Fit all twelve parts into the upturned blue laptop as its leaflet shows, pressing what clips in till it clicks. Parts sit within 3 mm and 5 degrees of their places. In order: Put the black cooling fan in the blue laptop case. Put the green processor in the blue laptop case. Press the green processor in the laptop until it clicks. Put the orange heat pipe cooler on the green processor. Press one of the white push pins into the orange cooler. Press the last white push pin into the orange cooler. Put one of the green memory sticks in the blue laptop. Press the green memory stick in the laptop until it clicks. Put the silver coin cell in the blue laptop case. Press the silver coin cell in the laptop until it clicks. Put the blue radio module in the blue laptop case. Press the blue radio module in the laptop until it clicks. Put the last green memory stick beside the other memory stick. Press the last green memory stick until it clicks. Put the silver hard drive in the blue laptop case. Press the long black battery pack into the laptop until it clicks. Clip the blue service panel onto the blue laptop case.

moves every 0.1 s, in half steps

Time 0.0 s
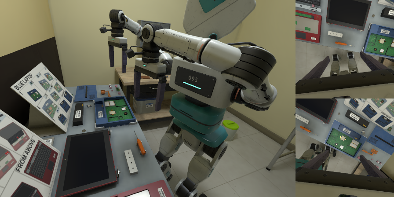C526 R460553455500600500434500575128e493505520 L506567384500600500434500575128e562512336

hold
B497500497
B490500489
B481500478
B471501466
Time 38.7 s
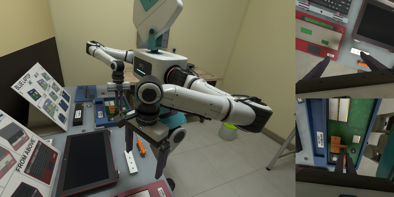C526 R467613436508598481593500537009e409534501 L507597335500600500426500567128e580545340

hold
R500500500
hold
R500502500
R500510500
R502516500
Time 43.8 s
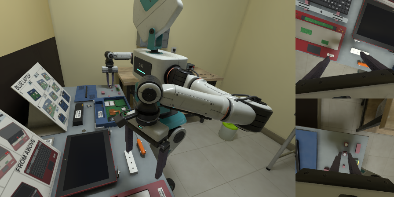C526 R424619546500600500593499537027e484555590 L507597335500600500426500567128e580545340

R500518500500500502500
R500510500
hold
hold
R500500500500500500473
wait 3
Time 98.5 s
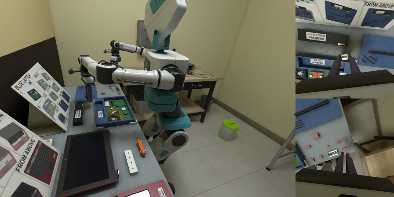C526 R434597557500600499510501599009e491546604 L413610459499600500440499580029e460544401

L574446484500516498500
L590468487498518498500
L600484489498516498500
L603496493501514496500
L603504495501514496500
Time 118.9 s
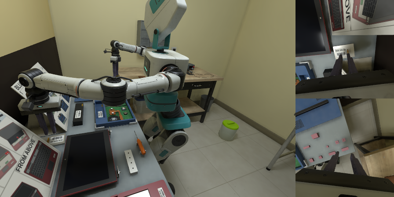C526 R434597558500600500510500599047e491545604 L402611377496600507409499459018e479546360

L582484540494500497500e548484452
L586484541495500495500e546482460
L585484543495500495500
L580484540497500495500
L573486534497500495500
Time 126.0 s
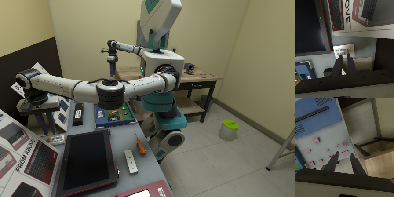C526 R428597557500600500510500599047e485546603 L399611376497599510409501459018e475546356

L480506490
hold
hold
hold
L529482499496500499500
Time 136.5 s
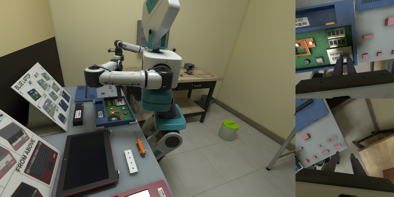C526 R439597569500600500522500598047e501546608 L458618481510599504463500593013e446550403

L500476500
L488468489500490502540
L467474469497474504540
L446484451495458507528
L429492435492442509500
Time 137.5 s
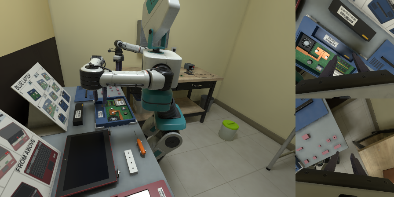C526 R439597569500600500522500598047e501546608 L429611454500600500406500534062e451543382

L421496424500432500500
L425496426500434502500
L428496431498438502500
L438496441498448502500
L453498456500460502500
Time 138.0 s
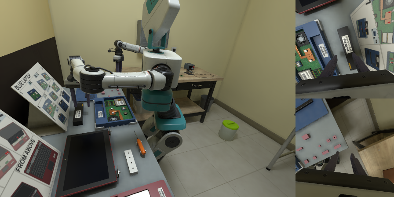C526 R439597569500600500522500598047e501546608 L409609435501600500403501474062e455543376

L470500474500476502500
L488500489
hold
L500500500500500500500
hold
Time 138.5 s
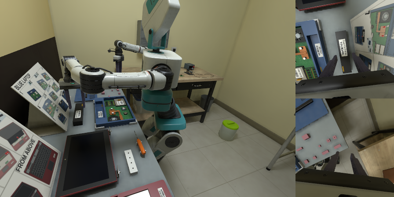C526 R439597569500600500522500598047e501546608 L405609431500600500407500463062e455543375

hold
L504516501500500502500
L504534501500498502500e500506498
L502538498
L500528500
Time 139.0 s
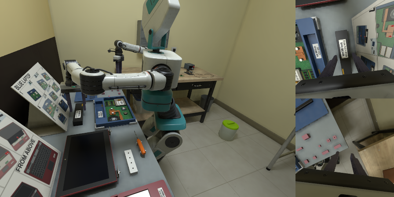C526 R439597569500600500522500598047e501546608 L405615431500600500407500463062e455545375

L500518500
L500510500
hold
hold
L500500500500500500474
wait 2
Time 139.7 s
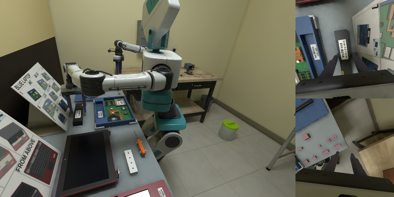C526 R439597569500600500522500598047e501546608 L405618431500600500407500463062e455546375

hold
hold
hold
L502496500
L507476503
L519452508
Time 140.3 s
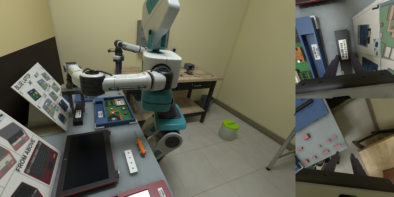C526 R438597569500600500522500598047e501546608 L406616431500600500407500463046e455545374

L541448518
L564456525
L576468529
L577478531
L574488529
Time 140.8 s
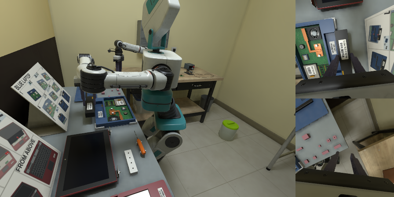C526 R439597569500600500522500598047e501546608 L423606438499600500407499463046e457540371

L564494525
L545504519
L526510511
L511508504
hold
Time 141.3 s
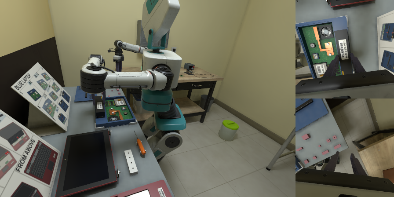C526 R439597569500600500522500598047e501546608 L434607442499600500407499463046e458540371

hold
L500502502497500504500
L500506502496500509500
L500508502
L500508500
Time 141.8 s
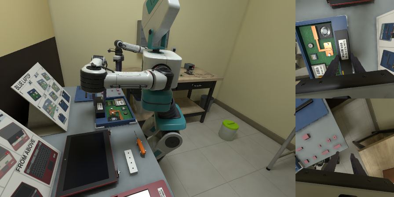C526 R439597569500600500522500598047e501546608 L434608442495600498407495463046e457540371

L503506496
L507502493
L507500495501500494500
L503500496502500490500
L500504498500500492500
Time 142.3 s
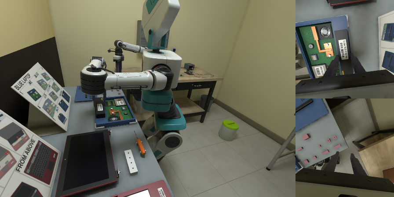C526 R439597569500600500522500598047e501546608 L434609442498600500407499463046e458542370

L500504498495500495500
L500504500
L498504502
hold
hold
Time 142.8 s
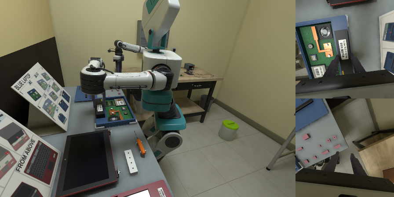C526 R439597569500600500522500598047e501546608 L434611442501600498407500463046e457542372

hold
hold
L500510500
L500522500
L500530500
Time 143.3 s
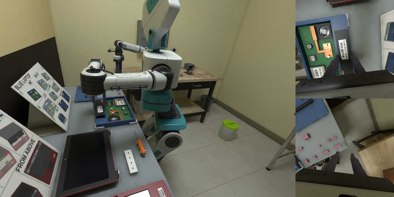C526 R439597569500600500522500598047e501546608 L434613442501600498407500463046e457543372

L500530500
L500528500
L500524502
hold
L500520502
L500510502
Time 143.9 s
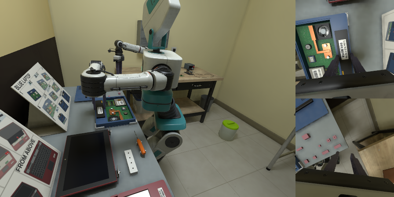C526 R439597569500600500522500598047e501546608 L434615442500600498407500463046e457545372

L500498502
L500494502
hold
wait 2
L500496502498500498510
hold
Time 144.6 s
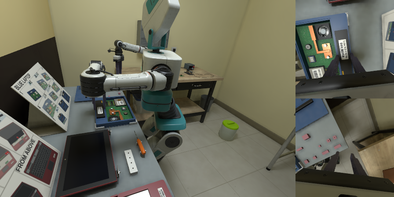C526 R439597569500600500522500598047e501546608 L434615442501600498407500463046e457544372

hold
L500496502500500500500
R497502495500502500480 L500496500
R478506475500512500500 L500490500e500486502
R456512453500522500500 L500482500
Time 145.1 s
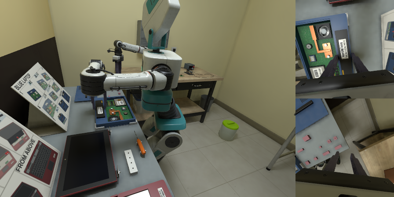C526 R437598567500600500526500597047e498546607 L434613442501600498407500463056e457543372

R443516436500530500500 L500478498
R434518428500534500500 L503476493
R433518426500534502500 L509478463
R433518424500534502500 L516484428
R432516422500534502500 L520488408
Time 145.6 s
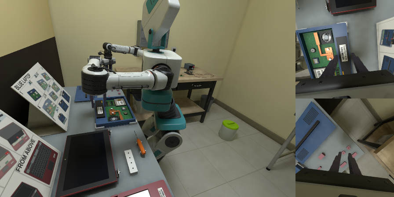C526 R419603547501600500555499584027e474546597 L436607434500600498407500463056e462540364

R431516424500536502500 L521486404
R431518426500536502500 L522486405
R433520426500534502500 L522486405
R433518426500534502500e439498427 L521486402500500500500
R433518426500534502500 L523486403
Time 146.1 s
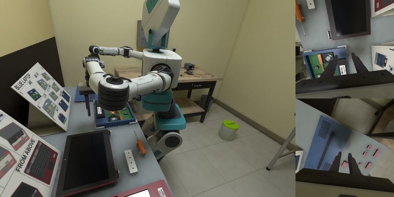C526 R400608526501600500580499560027e453547577 L442603407500600499407500463056e483541345

R434516428499534504500 L522486405
R441516436500530502500 L521488404500500498500
R453512450500524502500 L521486402
R466508465500516502500 L522486405
R481504484499508504500 L521486410
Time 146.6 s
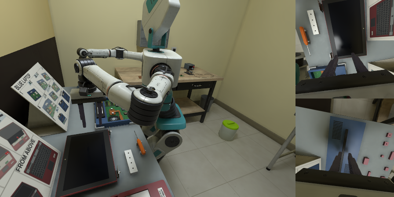C526 R385611510501600500592499538027e443548558 L447600379501600500407500463056e507543335

L518488418
L514492436
R500500502500500500500 L511494455
R500500500 L505496476
hold
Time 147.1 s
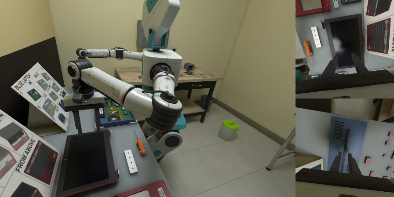C526 R384612510500600500593500537027e443548557 L451597364501600500407501463056e517545334

hold
hold
R501516494
R502534488
R502538490
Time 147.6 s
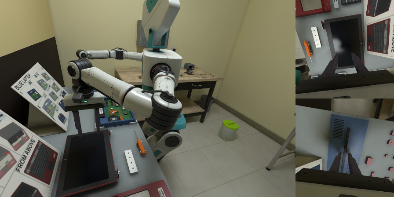C526 R385615509500600500593500537027e443550557 L451597364501600499407500463056e517545334

R501530496
R500520500500502500500
R500510500
hold
hold
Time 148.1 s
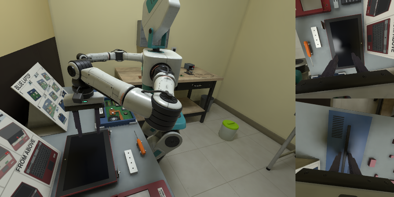C526 R385620508500600500593500536027e443552556 L451597364501600499407500463056e517545334

R500500502500500500472
hold
hold
hold
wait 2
R502494498
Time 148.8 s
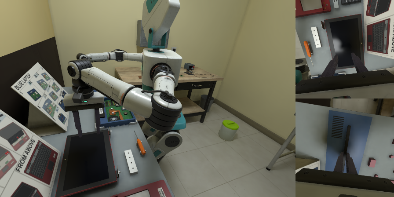C526 R385620508500600500593500536011e443552556 L451597364501600499407500463056e517545334

R510470492
R522444482
R545440466
R566450452
R576464445
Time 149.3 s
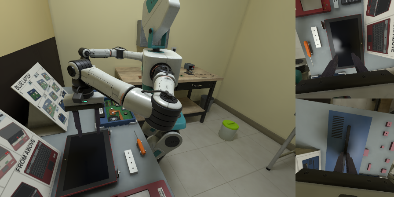C526 R394608501499600500593500536011e443547558 L451597364501600499407500463056e517545334

R578472442
R581480438
R583484437
R583488439500498498500
R583492441e492486468
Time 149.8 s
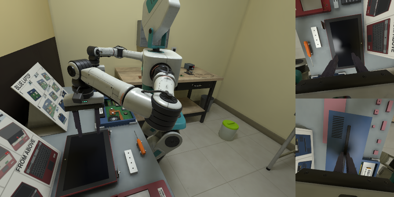C526 R417603484500600500593500537011e442545554 L451597364501600499407500463056e517545334

R583496439e491486462
R581496438e490494455
R581498438e491498453
R583504439
R583508439
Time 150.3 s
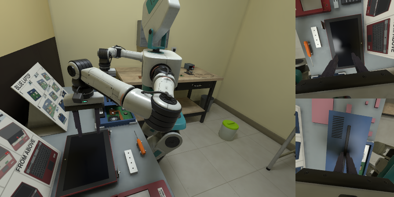C526 R440602467500600501593500537011e439543541 L451597364501600499407500463056e517545334

R581512440
R574518445
R566526452
R545532468
R521530484
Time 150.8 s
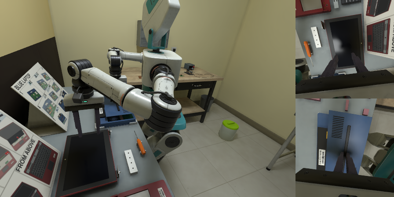C526 R458609453500600501593500537011e439545525 L451597364501600499407500463056e517545334

R507518493
R502506498
R500500500
hold
R500500500
R500508500500500502500
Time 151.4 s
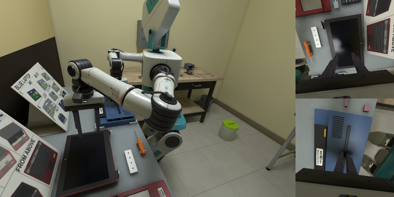C526 R459611452500600500593500537011e439546524 L451597364501600499407500463056e517545334

R500514500498500502500
R500514502
R500512502
R500508500
R500504498
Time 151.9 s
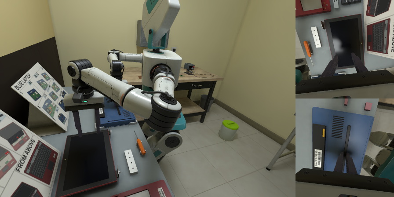C526 R459614452500600500593500537011e439548524 L451597364501600499407500463056e517545334

R500504500
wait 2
R500512500
R500520500
R500526500
R500530500
hold
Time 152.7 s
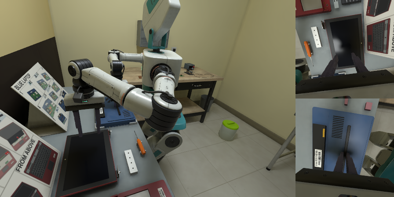C526 R459614452499600499593501537011e439548525 L451597364501600499407500463056e517545334

R500528500 L498502500502500500500
R500514500
R500500500 L498500498
R500498500
L500498500
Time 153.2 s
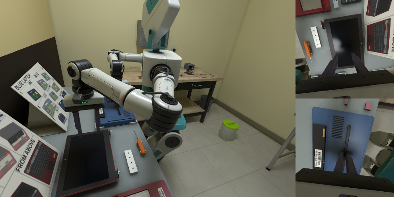C526 R459614452500600499593501537011e439548525 L451597364500600500407500463056e517546334

hold
R500498500
hold
R500492500
R500488500
R500486500
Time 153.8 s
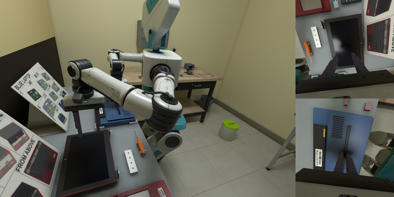C526 R459613452500600499593501537011e439547525 L451597364500600500407500463056e517546334

R500488500
R500492500
hold
hold
hold
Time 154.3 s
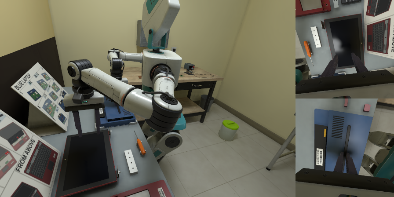C526 R459611452500600499593501537011e439546525 L451597364500600500407500463056e517546334

R503500494502500500500
R504502489502502498500
R504508491
R500514498
R500514500
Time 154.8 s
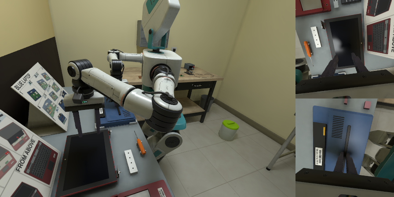C526 R460613450500600500593500536011e439547522 L451597364500600500407500463056e517546334

R500512500
R500508500
R500506500
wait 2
R500516500
R500524500
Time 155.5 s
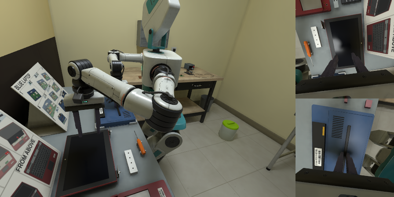C526 R460614450500600499593500536011e439548523 L451597364500600500407500463056e517545334

R500530500
R500534500
hold
R500532500
R500516500
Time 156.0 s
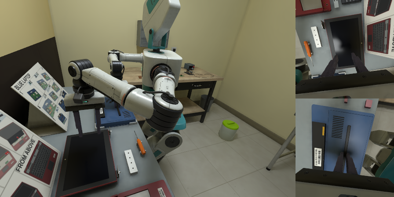C526 R460615450500600500593500536011e439548523 L451597364500600500407500463056e517545334

R500500500
R500496500
hold
hold
R500498500
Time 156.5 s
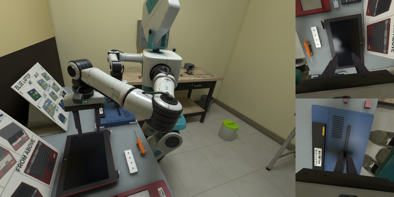C526 R460614450500600500593500536011e439548522 L451597364500600500407500463056e517546334

hold
R500492500
R500488500
R500486500
R500488500
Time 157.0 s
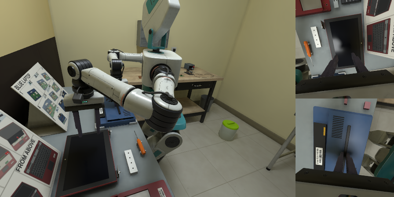C526 R460612450500600500593500536011e439547523 L451597364500600500407500463056e517546334

hold
R500498500
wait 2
R500508500
R500514498502498502500
R500514500
